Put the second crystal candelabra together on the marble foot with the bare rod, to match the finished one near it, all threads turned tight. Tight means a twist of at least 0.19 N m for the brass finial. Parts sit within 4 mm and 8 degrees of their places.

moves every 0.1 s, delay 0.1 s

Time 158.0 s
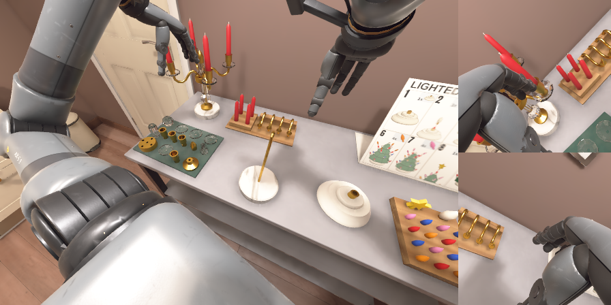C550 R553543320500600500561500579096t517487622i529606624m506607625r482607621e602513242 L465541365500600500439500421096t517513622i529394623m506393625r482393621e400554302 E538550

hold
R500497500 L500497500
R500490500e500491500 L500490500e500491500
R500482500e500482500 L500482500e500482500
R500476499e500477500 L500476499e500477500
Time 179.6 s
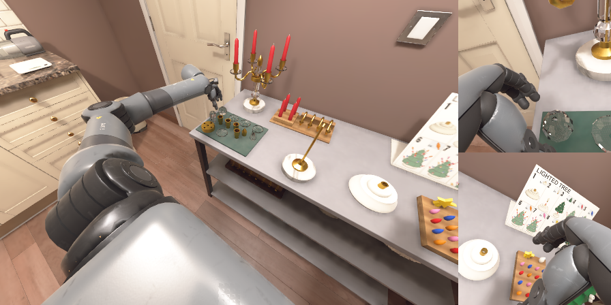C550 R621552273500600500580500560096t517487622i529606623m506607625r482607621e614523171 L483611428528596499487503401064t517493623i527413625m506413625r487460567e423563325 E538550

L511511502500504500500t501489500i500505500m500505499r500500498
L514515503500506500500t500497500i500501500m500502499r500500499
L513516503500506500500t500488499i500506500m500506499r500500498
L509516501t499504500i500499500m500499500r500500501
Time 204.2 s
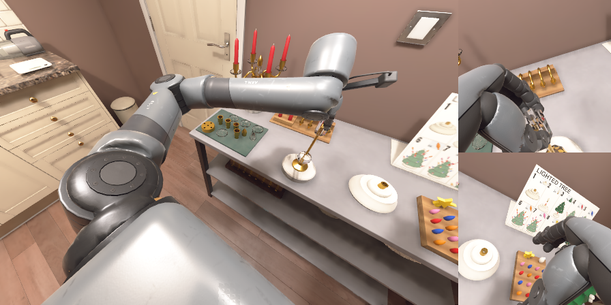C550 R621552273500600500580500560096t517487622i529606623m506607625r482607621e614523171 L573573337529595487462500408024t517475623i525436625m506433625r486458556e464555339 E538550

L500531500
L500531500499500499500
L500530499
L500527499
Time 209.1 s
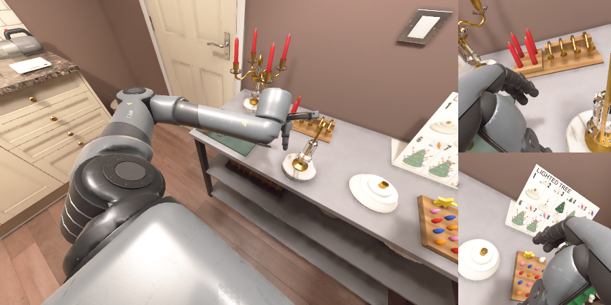C550 R621552273500600500580500560096t517487622i529606623m506607625r482607621e614523171 L546596351529596495482501402082t517503624i528404625m506404625r487460567e437557333 E538550

L454508526500489503500
L454508525500489503500e468477484
L454508525500489502500e471473481
L453508526500489502500
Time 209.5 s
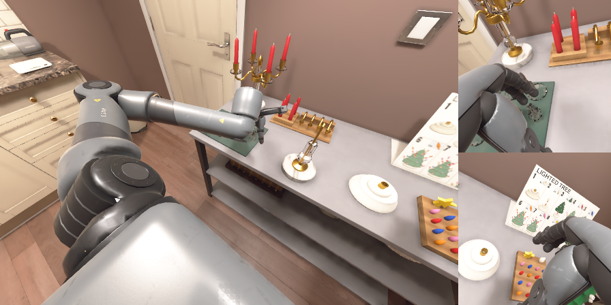C550 R621552273500600500580500560096t517487622i529606623m506607625r482607621e614523171 L526600362526597500499500400082t517503624i528404625m506404625r487460567e422548326 E538550

L453508525500489503500
L453507525501489503500
L453507526500489502500
L453506526500489502500
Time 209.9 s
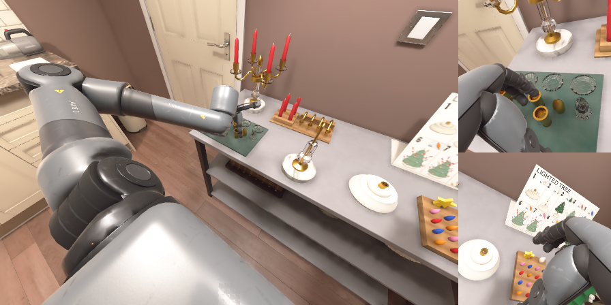C550 R621552273500600500580500560096t517487622i529606623m506607625r482607621e614523171 L505603373522597504515501401082t517503624i528404625m506404625r487460567e413536317 E538550

L453506525500489503500
L453506525500489503500
L453506525500488502500
L454507525499488503500
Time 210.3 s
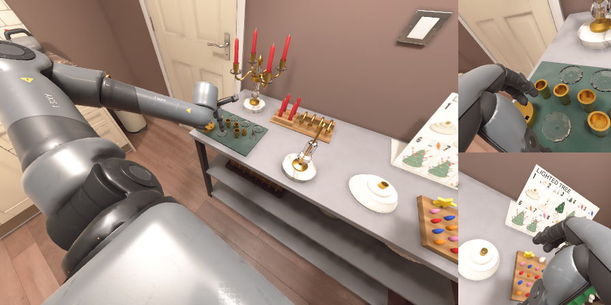C550 R621552273500600500580500560096t517487622i529606623m506607625r482607621e614523171 L484605384518598508531502405082t517503624i528404625m506404625r487460567e411526310 E538550

L458509524499487503500
L466510521500487503500
L479512515500490502500
L491510509500493502500
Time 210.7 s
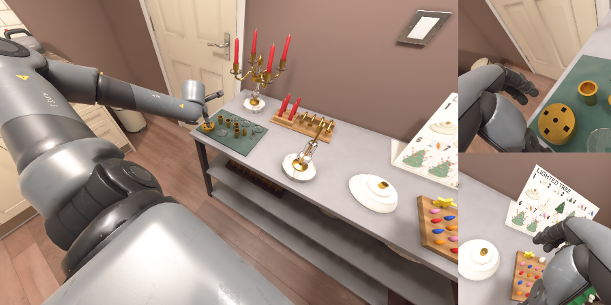C550 R621552273500600500580500560096t517487622i529606623m506607625r482607621e614523171 L469609392513599510547502412082t517503624i528404625m506404625r487460567e411527311 E538550

L498505504
L500501501
L500500499500500500500
hold
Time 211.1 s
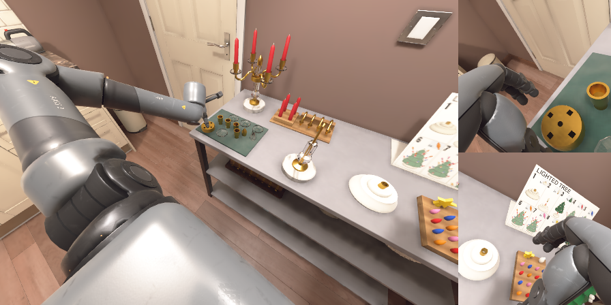C550 R621552273500600500580500560096t517487622i529606623m506607625r482607621e614523171 L468611393512599510550503413082t517503624i528404625m506404625r487460567e411530312 E538550

hold
L504506504t500497500i500503500m500502500
L508513507t500496501i500501500r500500499
L510518509t500499500r500500499
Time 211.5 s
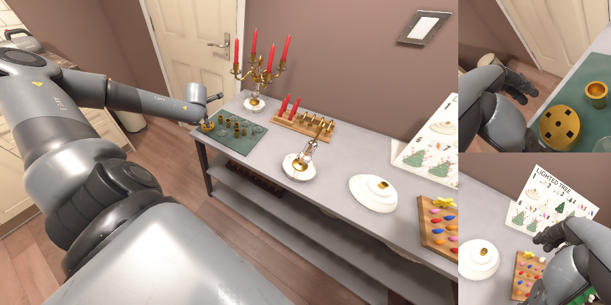C550 R621552273500600500580500560096t517487622i529606623m506607625r482607621e614523171 L470614395512599510550502413078t517501624i528406625m506406625r487460567e411534314 E538550

L509520509t500498500
L506519506t500491500i500504500m500504499r500500498
L503517503t500501500i500499500m500501500r500500501
L501513501t500495500i500503500m500504500r500500499e503507504
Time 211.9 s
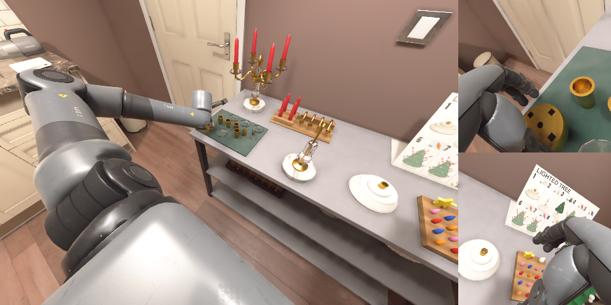C550 R621552273500600500580500560096t517487622i529606623m506607625r482607621e614523171 L472622398512599510550502413071t517495624i528407625m506408624r487460565e413542318 E538550

L501510500t500505499i500499499m500498500r500500502
L501506500r500500501
hold
hold
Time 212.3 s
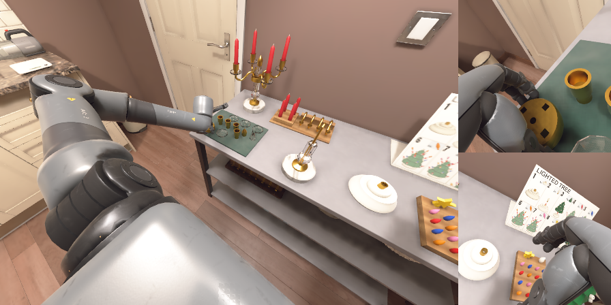C550 R621552273500600500580500560096t517487622i529606623m506607625r482607621e614523171 L472625398512599510550502413077t517500623i528406624m506407624r487460567e414544319 E538550

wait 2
Lt500496500i500505500m500503500
Lt500494500i499507500m500505500
Lt500494500i499507500m500505500
Lt500494500i499507500m500505500
Lt500495500i499506500m500505500
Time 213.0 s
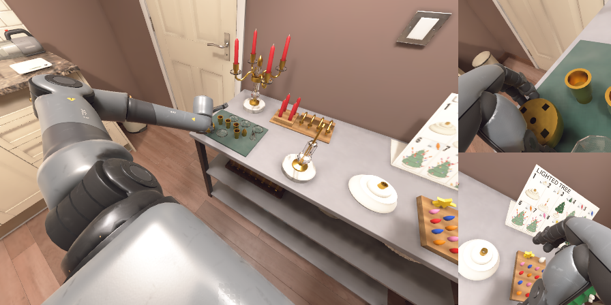C550 R621552273500600500580500560096t517487622i529606623m506607625r482607621e614523171 L472625398512599510550502413066t517495623i527413624m506411624r487460567e414544319 E538550

Lt500495500i500501500m500501500
L500500499t500493500i500504500m500503500
Lt501478499i499511500m500509499r500500497
Lt502466494i499519498m500517497
Lt503463493i498520498m500519497r500500497
Lt503462492i498522497m500520496r500500497
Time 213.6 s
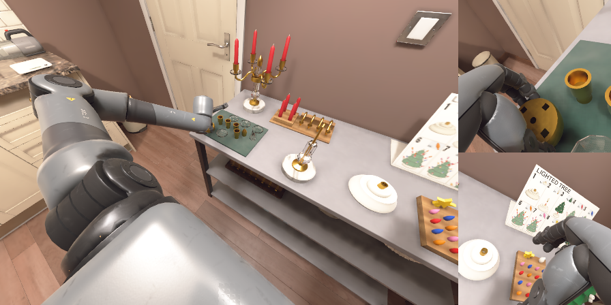C550 R621552273500600500580500560096t517487622i529606623m506607625r482607621e614523171 L472625398512599510550502413060t516490624i527415624m506413624r487460564e414544319 E538550

Lr500500497
Lr500500497
Lr500500497
hold
L500499500r500499497
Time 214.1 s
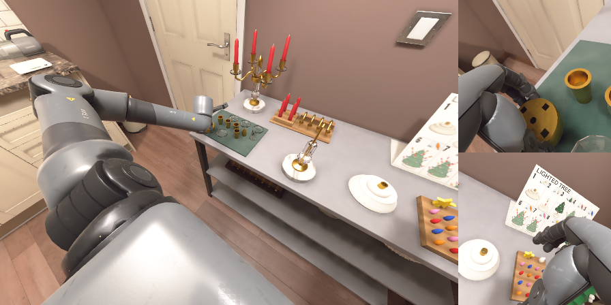C550 R621552273500600500580500560096t517487622i529606623m506607625r482607621e614523171 L472625398512599510550502413059t516490624i527415624m506413624r487460560e414544319 E538550

L499496500
L499490500
L500482499501504500500r500499499
L502477498501508500500
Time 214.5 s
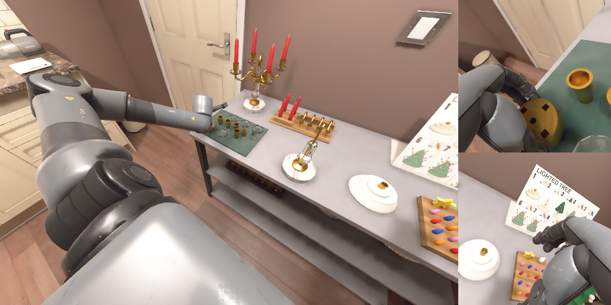C550 R621552273500600500580500560096t517487622i529606623m506607625r482607621e614523171 L472623397512599509549502413059t516491624i527416624m506413624r487459557e413541317 E538550

L503477494500513500500
L505480492500516500500
L507483490500518500500t505462491r500499499
L509486488500518500500
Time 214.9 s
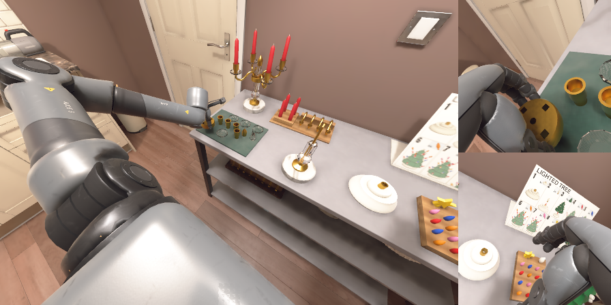C550 R621552273500600500580500560096t517487622i529606623m506607625r482607621e614523171 L474615395514599507530503405059t515491624i527416624m506413624r487458557e411532313 E538550

L511486488500518499500
L513486487500518499500
L515486487500518500500
L517486488500518500500
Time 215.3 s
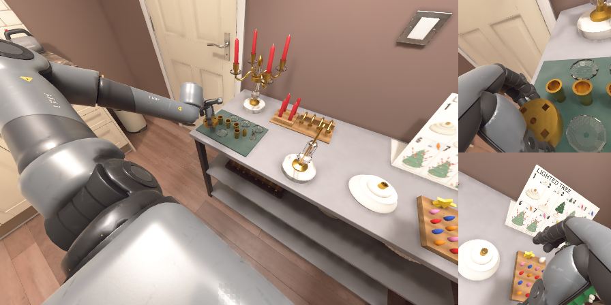C550 R621552273500600500580500560096t517487622i529606623m506607625r482607621e614523171 L480610390515599503503502400059t516491624i527416624m506413624r486457556e410525309 E538550

L519486488500518499500
L521486487500518500500
L522485487500518500500
L524485487500518500500
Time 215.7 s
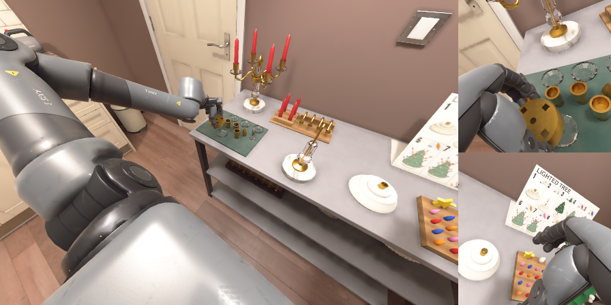C550 R621552273500600500580500560096t517487622i529606623m506607625r482607621e614523171 L488605384515599498476502403059t516490624i527416624m506413624r486457556e411523308 E538550

L525484487500518500500
L526485487500518500500
L528484487500518499500
L529483486500518500500
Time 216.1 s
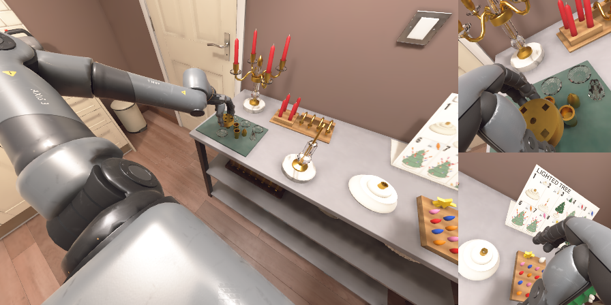C550 R621552273500600500580500560096t517487622i529606623m506607625r482607621e614523171 L500599379514599494450502413059t516490624i527416624m506413624r486457556e411525310 E538550

L530482486501518500500
L532482486501519500500t506462491
L534480485500519500500
L536479484500518500500
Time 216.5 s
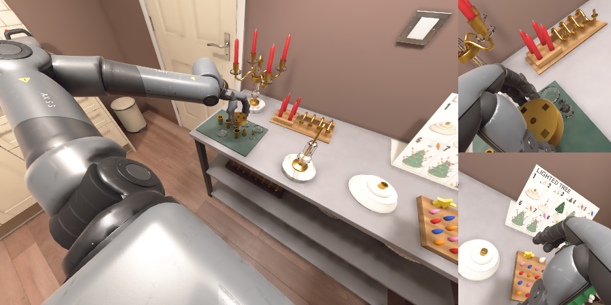C550 R621552273500600500580500560096t517487622i529606623m506607625r482607621e614523171 L513592373512599491428502430059t517491624i527416624m506414624r486457556e414532316 E538550

L538479484500518500500
L540478483500518500500e523520523
L542476481501518500500t503462491
L543475480501517500500
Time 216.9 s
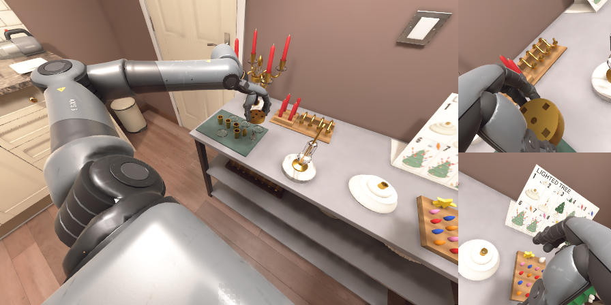C550 R621552273500600500580500560096t517487622i529606623m506607625r482607621e614523171 L531583366509599487412502452059t518491624i527416624m506414625r486457556e424541326 E538550

L544475479500517499500
L544475479500516499500
L544475479501514500500
L543475478501513500500
